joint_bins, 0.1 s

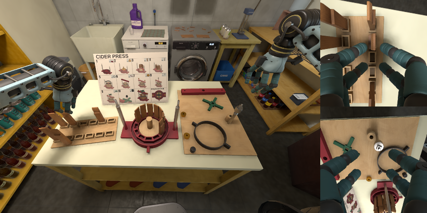R joints 89 65 -68 76 -95 110 19, 499 -449 1104, -1 1 -100, -99 15 1, 45, tips 19 -30 131, 19 30 131, -19 30 131, -19 -30 131. L joints 97 45 -105 71 -100 91 27, 569 387 985, -1 35 -94, 100 3 0, 18, tips 19 17 131, 19 -17 131, -19 -17 131, -19 17 131. Torso joints 727. Base. Head -6 48. Camera 133 -9 1426, 67 -7 -74, -11 -99 0

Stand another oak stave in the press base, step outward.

128 128 128 128 128 128 128 102 128 128 128 128 128 128 128 128 128 128 128 128 125 126 127 126 126 126 131 28 128 124 128 128 132 128 128 132 128 128 124 128 128 128 128 128 128 128
